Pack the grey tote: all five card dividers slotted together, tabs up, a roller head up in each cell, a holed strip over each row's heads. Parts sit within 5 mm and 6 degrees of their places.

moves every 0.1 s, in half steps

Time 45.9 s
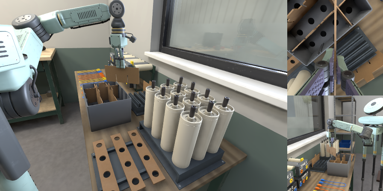C526 R473544424504600501524498597002e386507403

R460498481499464497500
R460498481499462497500
R458500480498462499500e457502477
R460500481498464499500e461522490
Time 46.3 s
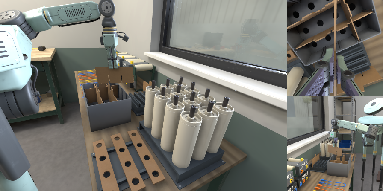C526 R466544420506600502500498600002e376505398

R460500481499464497500e462520488
R460500481498462499500
R461500479498464499500
R464500482498468499500
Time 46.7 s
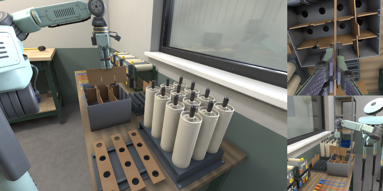C526 R456544416507600503469499595002e367507393

R473500487498474499500
R482500491500482500500
R491500495500492500500
hold
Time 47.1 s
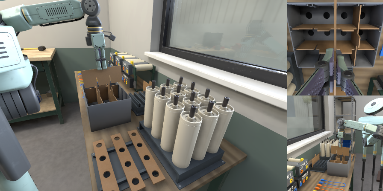C526 R452544413507600503456500590002e363506389

hold
R500500500500500500500
R500502500
R499514502
R497526503
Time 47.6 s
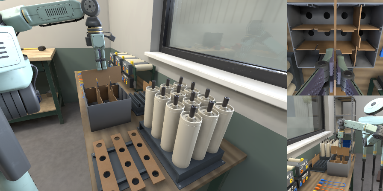C526 R452545413507600503456500590002e363506389

R497530503
R499528502
R500524500
R498520499
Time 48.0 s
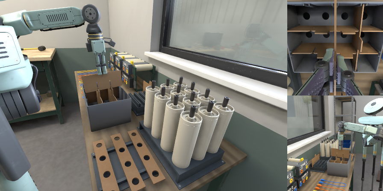C526 R451551414507600503456500590002e362509390

R496514499
R497508497
R500508500499500502500
R504512501498500506500
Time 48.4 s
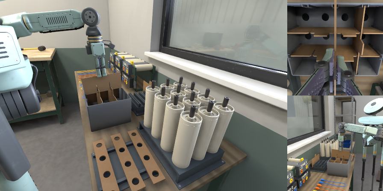C526 R451554414506600503456500590002e361510390

R506516502497500507500
R507520503497500507500
R505524504497500507500
R505528504
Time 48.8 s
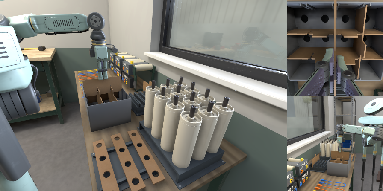C526 R452557414502600501456500590002e365509392

R504536501499500502500
R502542501
R500552500
R500556500
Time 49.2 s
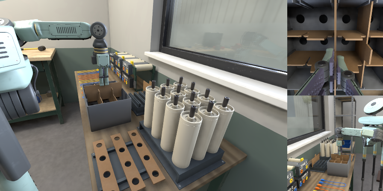C526 R453566415500600500456500590002e365512394

R500552500
R500544500500500500518
R500526500
R500508500
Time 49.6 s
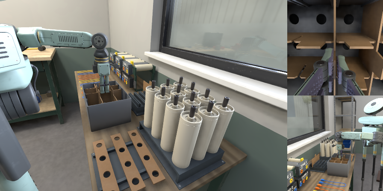C526 R453577414500600500456500590009e364516396

hold
hold
hold
hold
hold
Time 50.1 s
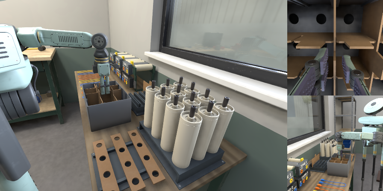C526 R453577414500600500456500590024e364516396

R500476500
R502452501
R506436502
R511436504500502500500
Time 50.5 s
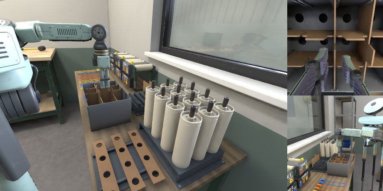C526 R453568415500600500456500590024e365512394

R516456508500508500500
R520482510498516499500
R528496515500526500500
R539498521500532500500
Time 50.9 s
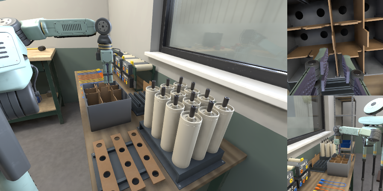C526 R459562418500600500470500595024e370511397

R549500523500536500500
R553500524500538500500
R554500527500538500500
R556500528500538500500
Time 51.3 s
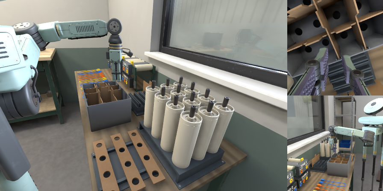C526 R470561423500600499497501600024e381513404

R554502527503538499500
R554502527503538499500
R556500528500540500500
R556500528500540500500
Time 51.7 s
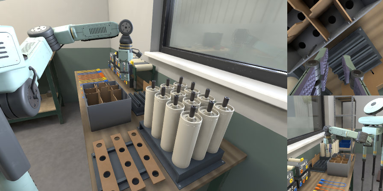C526 R482562429499600499527501596024e394516409

R556500528501538498500
R554500527503538499500
R555500525503538499500
R557500526501538498500
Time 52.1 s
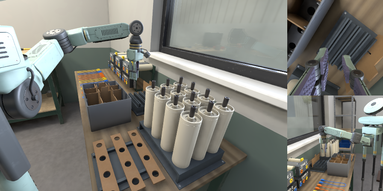C526 R494562435500600500553500585024e407518412

R556500528500540500500
R554500527502538501500
R554500527503538499500
R554500527501540498500
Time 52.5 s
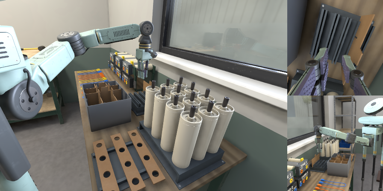C526 R506562441500600500575500566024e421520413

R550502526501538498500
R545502522500534500500
R534502517502528501500
R524504511503520499500
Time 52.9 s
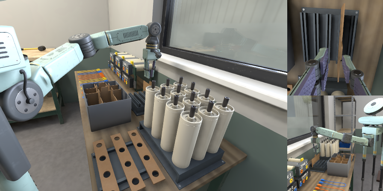C526 R515562445499600499588501547024e433522412

R514516508501510498500
R512528507
R507522503
R504508501
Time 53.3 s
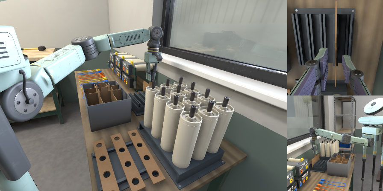C526 R517566446500600499590501544024e435524412

hold
hold
R501514498
R501528498
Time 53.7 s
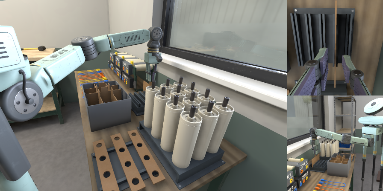C526 R517568446500600500590500544024e435524412

R500540500
R500544500
R500540500
R500528500
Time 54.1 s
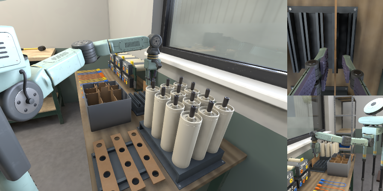C526 R517577446500600500590500544024e434528413

R500514500
R500504500
hold
R500500500500502500476
hold
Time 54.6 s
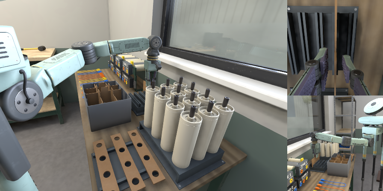C526 R517578446500600500590500544023e434529414

hold
hold
hold
hold
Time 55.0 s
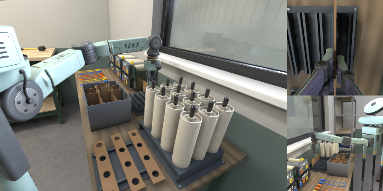C526 R517578446500600500590500544003e434529414

hold
hold
hold
hold
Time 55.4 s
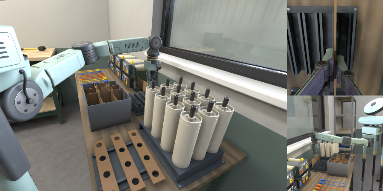C526 R517578446500600500590500544002e434529414

R500478500
R500454500
R500426500
R500406500
